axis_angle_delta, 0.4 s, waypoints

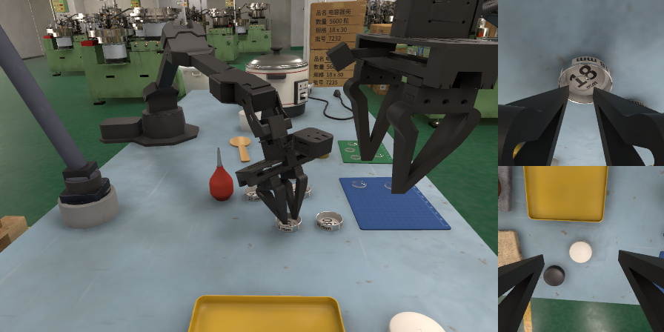R 416 -316 219, -6 -1 -100, 0 100 -1, 66. L 370 -84 24, 21 -27 -94, 78 62 -1, 21. Camera 289 -582 340, 3 91 -40, 100 -5 -4

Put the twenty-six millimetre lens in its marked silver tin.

right position: 0.5 2.3 -1.5; rotation: -0.82 -0.38 0.43 0.1; gripper: 3.2
left position: -0.4 1.2 6.1; rotation: -0.88 -0.40 -0.27 0.5; gripper: 4.0
